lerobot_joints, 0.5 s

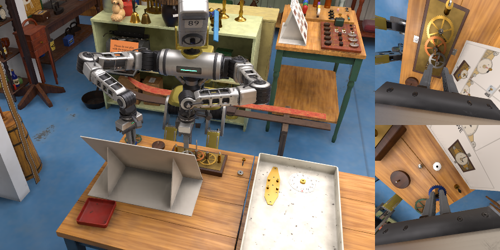R joints 110 46 -113 108 -79 78 -2, 427 -192 83, 0 0 -100, 86 -50 0, 10. L joints 100 23 -93 95 99 -90 -19, 439 55 117, 0 0 -100, 100 0 0, 24. Torso joints 304. Base. Camera 1556 278 1049, -79 -16 -59, -19 98 0
{"right_j1.pos": 110.3, "right_j2.pos": 45.6, "right_j3.pos": -113.1, "right_j4.pos": 107.8, "right_j5.pos": -79.0, "right_j6.pos": 77.9, "right_j7.pos": -1.5, "right_grip.pos": 9, "left_j1.pos": 99.5, "left_j2.pos": 23.4, "left_j3.pos": -93.3, "left_j4.pos": 95.0, "left_j5.pos": 98.6, "left_j6.pos": -89.6, "left_j7.pos": -18.9, "left_grip.pos": 22, "t1.pos": 304.4, "forward.pos": 0.0, "left.pos": 0.0, "turn_left.pos": 0.0}

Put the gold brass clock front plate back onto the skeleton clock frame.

{"right_j1.pos": 115.9, "right_j2.pos": 31.2, "right_j3.pos": -107.1, "right_j4.pos": 102.8, "right_j5.pos": -69.2, "right_j6.pos": 82.4, "right_j7.pos": 7.2, "right_grip.pos": 0, "left_j1.pos": 106.5, "left_j2.pos": 35.2, "left_j3.pos": -91.7, "left_j4.pos": 94.4, "left_j5.pos": 104.1, "left_j6.pos": -96.6, "left_j7.pos": -12.4, "left_grip.pos": 60, "t1.pos": 302.9, "forward.pos": 0.0, "left.pos": 0.0, "turn_left.pos": 0.0}
